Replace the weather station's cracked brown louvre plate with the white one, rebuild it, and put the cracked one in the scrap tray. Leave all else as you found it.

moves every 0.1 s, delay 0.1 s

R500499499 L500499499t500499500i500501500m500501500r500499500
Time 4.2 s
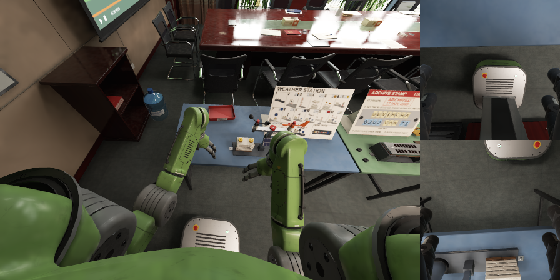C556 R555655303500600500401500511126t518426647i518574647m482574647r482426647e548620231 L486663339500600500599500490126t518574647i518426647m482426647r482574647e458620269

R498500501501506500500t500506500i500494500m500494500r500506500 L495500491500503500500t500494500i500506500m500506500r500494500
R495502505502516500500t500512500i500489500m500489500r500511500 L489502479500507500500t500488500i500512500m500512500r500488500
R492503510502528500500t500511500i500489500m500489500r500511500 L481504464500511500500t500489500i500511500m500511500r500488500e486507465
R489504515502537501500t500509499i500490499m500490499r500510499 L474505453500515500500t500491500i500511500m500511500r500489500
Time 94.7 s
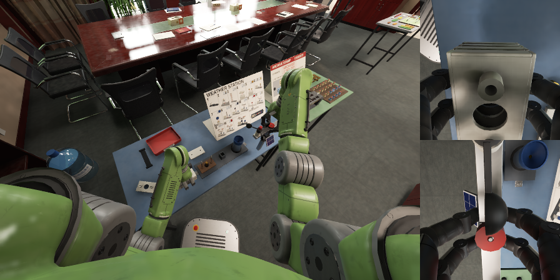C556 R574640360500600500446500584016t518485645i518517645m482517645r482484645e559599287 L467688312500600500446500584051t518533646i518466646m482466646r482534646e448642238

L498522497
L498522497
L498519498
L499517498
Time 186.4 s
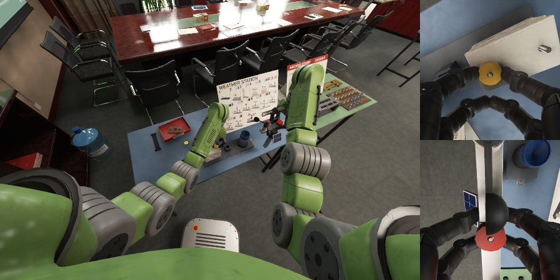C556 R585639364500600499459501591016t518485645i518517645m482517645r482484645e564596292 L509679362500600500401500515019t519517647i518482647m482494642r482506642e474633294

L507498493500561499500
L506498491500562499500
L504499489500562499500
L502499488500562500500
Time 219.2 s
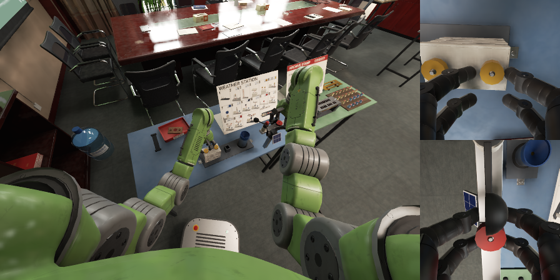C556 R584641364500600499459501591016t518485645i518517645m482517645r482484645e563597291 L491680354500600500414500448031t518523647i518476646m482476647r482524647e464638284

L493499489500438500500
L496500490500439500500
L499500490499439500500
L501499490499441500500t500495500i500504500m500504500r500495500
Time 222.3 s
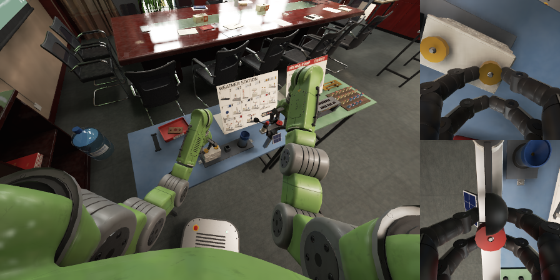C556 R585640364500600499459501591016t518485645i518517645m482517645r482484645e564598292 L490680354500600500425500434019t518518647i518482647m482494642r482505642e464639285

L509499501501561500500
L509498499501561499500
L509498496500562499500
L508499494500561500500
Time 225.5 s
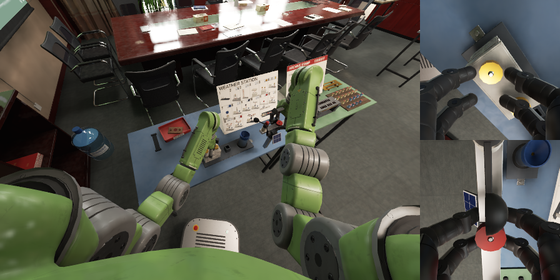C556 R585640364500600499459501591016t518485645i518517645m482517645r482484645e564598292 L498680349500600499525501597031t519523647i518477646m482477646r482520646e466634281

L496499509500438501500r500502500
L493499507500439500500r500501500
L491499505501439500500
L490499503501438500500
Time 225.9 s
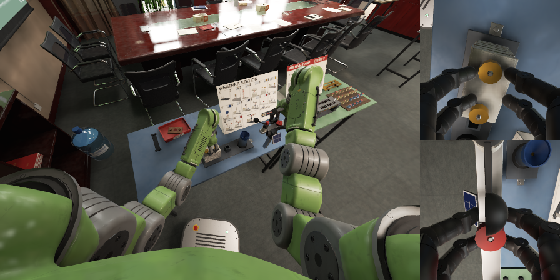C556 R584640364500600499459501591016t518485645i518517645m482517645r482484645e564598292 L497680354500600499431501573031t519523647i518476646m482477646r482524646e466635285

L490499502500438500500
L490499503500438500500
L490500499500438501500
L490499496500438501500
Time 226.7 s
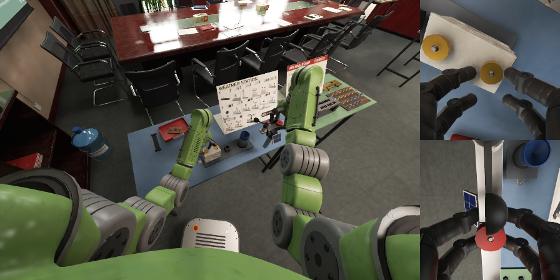C556 R585640364500600499459501591016t518485645i518517645m482517645r482484645e564597292 L489680353500600500444500417031t519523647i518476646m482477646r482524646e463641284

L498500489500438500500
L500500490500440500500t500497500i500502500m500502500r500498500
L502499491500448500500t500495500i500504500m500504500r500495500
L502499493500460500500t500495500m500504500
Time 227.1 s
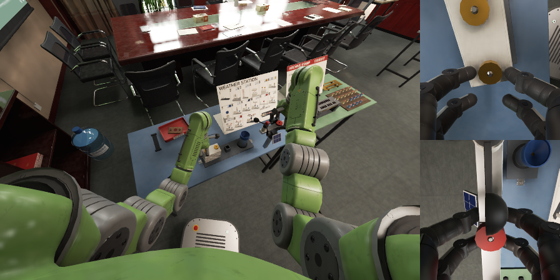C556 R585640364500600499459501591016t518485645i518517645m482517645r482484645e564598292 L489680349500600500529500404030t519523647i518477646m482477646r482523646e463644281

L501499495500477500500t500495500i500504500m500504500r500495500
Lt500501500i500499500m500504500r500495500
Lt500499499i500501500m500502500r500499500
Lt500493497i500509497m500507497r500493497
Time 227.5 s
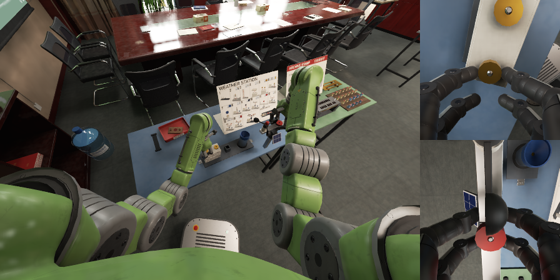C556 R585640364500600499459501591016t518485645i518517645m482517645r482484645e564598292 L490680347500600500562500422025t518520647i518479647m482482646r482518646e463644280

Lt500486495i500518494m500515494r500485494
Rt501538476i499447454m499448458r499551456 Lt500482493i500523491m500520491r500480491
Ri499447454m499448458r499551456 L498499500500507500500t500483494i500521492m500514494r500486494
Ri499447453m499448457r499551455 L497499503500521500500i500521492
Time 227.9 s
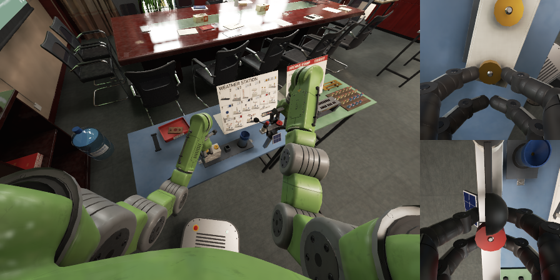C556 R585640364500600499459501591016t518485645i518517645m482517645r482484645e564598292 L490680347500600500562500422021t518518646i518481646m482494642r482506642e463644280

Ri499447453m499448458r499551455 L497499505500536500500m500508497r500492497
L497499507500549500500i500520492m500507497r500493497
L498499509500556500500t500485494
L500499509500559499500
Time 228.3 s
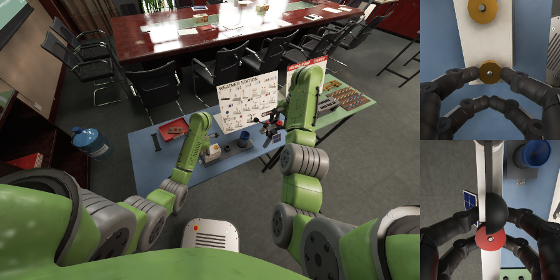C556 R585640364500600499459501591016t519485645i518517645m482517645r482484645e564598292 L489680350500600500520500402021t518518646i518481646m482494642r482506642e463643282

L502498508500559499500
L504498507500559500500
L506499506501559500500
L508499504501559499500
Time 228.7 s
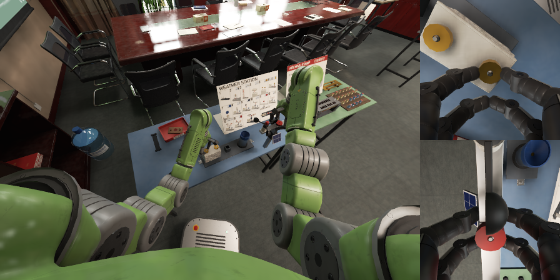C556 R585640364500600499459501591016t519485645i518517645m482517645r482484645e564597292 L490680353500600499439499421021t518518646i518481646m482494642r482506642e464640284

L508498502500559499500
L509498501500559500500
L509499499500558500500
L509499496500558499500
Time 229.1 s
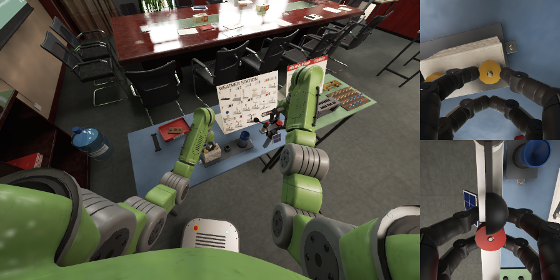C556 R585640364500600499459501591016t519485645i518517645m482517645r482484645e564598292 L493680355500600499401500483020t518517646i518481646m482494642r482506642e465638286

L508499494500559499500
L507498493500559499500
L505499491500559500500
L504499490500559500500
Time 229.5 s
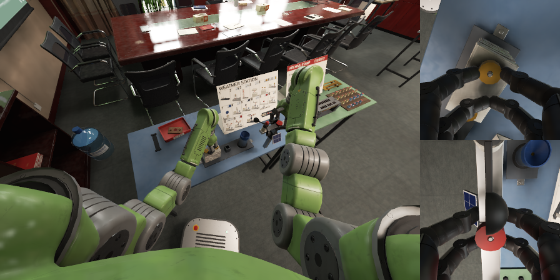C556 R585640364500600499459501591016t519485645i518517645m482517645r482484645e564598292 L497680354500600499429500571020t519517646i518481646m482494642r482506642e466636285

L502498490500559499500
L500498489500558499500i500519493
L498499489500558500500
L496499490500559500500
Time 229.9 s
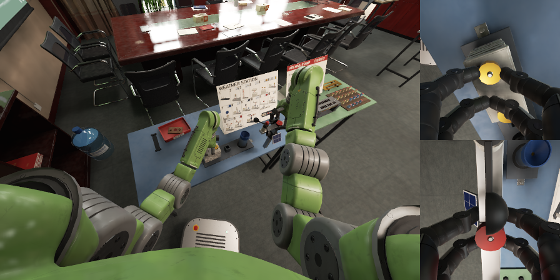C556 R585640364500600499459501591016t519485645i518517645m482517645r482484645e564597292 L498680350500600500507500600020t519517646i518482646m482494642r482506642e466634282

L494499491500559500500
L492499492500559500500
L492499493500554499500t500493498i500510497m500503499r500497499
L493499495500545499500t499500500i500500501m500501500r500499500
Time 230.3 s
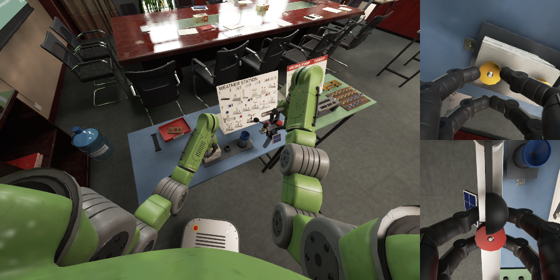C556 R585640364500600499459501591016t519485645i518517645m482517645r482484645e564597292 L496680347500600500579501561019t519517646i518482646m482494642r482506642e464632278

L494499497500531500500t500501500i500499500m500499500r500501500
L496499498500515500500t500501500i500499500m500498500r500502500
Lt500501499i500499499m500498500r500502500
Lt500501499i500498499m500497500r500503500
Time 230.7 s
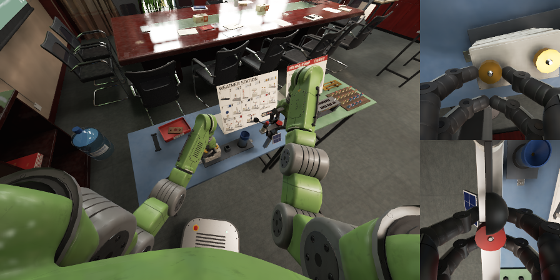C556 R585640364500600499459501591016t519485645i518517645m482517645r482484645e564598292 L494680346500600500598500518025t519520647i518479647m482492643r482507643e463631277

Lt499504500i500496500m500490502r500510502
Lt499504500m500489503r500512503
Lt499500500i500500501r500509503
R492498497 L499493498500495500500t500503500i500496500m500490502r500511502
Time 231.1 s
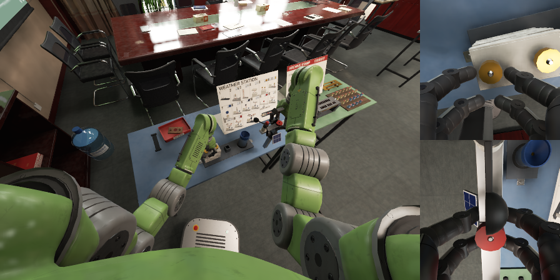C556 R585640364500600499459501591016t519485645i518517645m482517645r482484645e564598292 L494680346500600499598500518032t518524647i518476646m482484644r482515644e463631276

R481498496 L499483497500488500500i500497500m500492501
R468497495 L497478491501474500500
R458496494 L493480483500460501500
R450497493 L491486475500451500500e493499485
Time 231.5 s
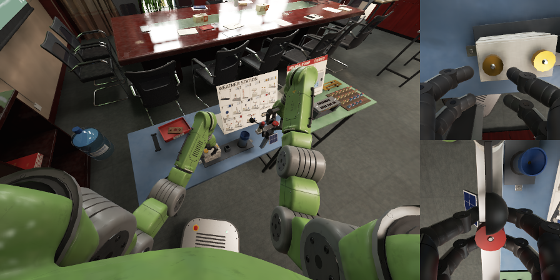C556 R578640363500600500459501591016t519485645i518517645m482517645r482484645e560599290 L494674344500600500593500536037t518526647i518473647m482475646r482525646e462630275

R449498493 L490491473500448500500m500499500r500501500
R449498493 L490494472500448500500
R450498494 L490496472499448500500
R449498497 L491496472499448500500
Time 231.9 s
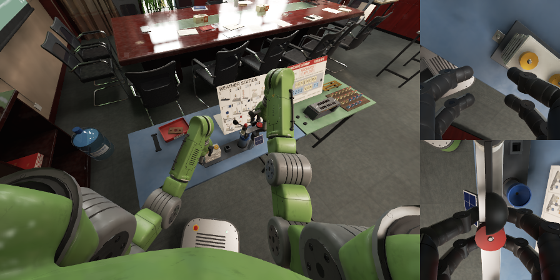C556 R558641361501600500459501591016t519485645i518517645m482517645r482484645e552601288 L490671334500600501545499589038t518527647i518473647m482474646r482527646e459632267

R450499499 L491497472499448500500
R453500503 L491497472499449500500
R458500508 L491497473499452500500
R469500511 L493497478499461501500
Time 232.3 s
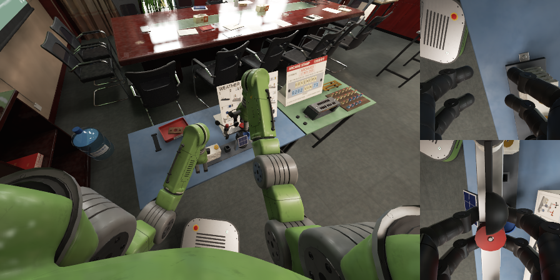C556 R537641361501600499459501591016t519485645i518517645m482517645r482484645e543603289 L486669323500600501473499596038t518527647i518473647m482473646r482527646e455635258

R482500511501499501500 L496498485499473501500
R492500508 L498500491499486500500
L500500496499495500500
hold
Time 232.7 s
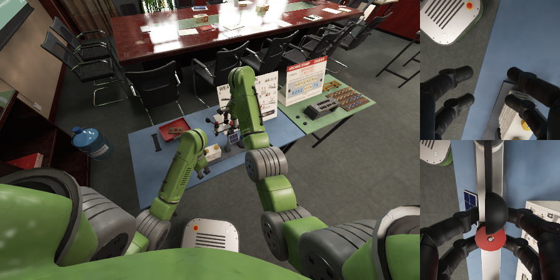C556 R527642366500600499458501591016t519485645i518517645m482517645r482484645e540603294 L485668317500600500435500576038t518527647i518473647m482473646r482527646e452634252

hold
L500500498500500500500
hold
hold
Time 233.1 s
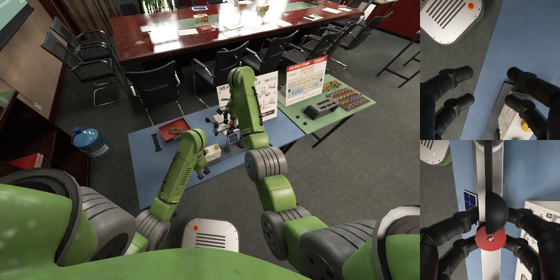C556 R527642366500600500458500591016t519485645i518517645m482517645r482484645e539603293 L484668316500600500435500576038t518527647i518473647m482473646r482527646e452633252

R501501499
R501504498
R501506498
R500505498
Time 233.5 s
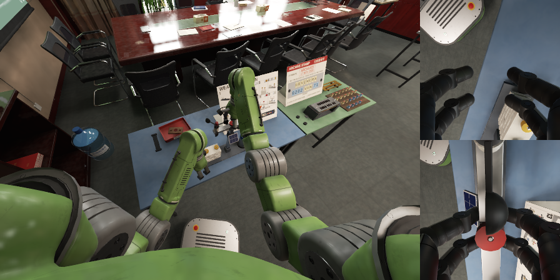C556 R528643366500600500458500591016t519485645i518517645m482517645r482484645e540604293 L484668316500600500435500576038t518527647i518473647m482473646r482527646e452633252

R500503498
hold
hold
R500499499
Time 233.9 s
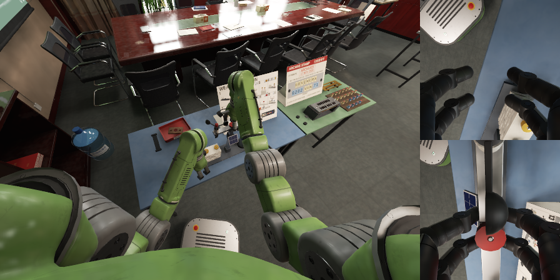C556 R528645366500600500458500591016t519485645i518517645m482517645r482484645e540606293 L484668316500600500435500576038t518527647i518473647m482473646r482527646e452633252

R500504499
R500509499
R500512499
R500512500
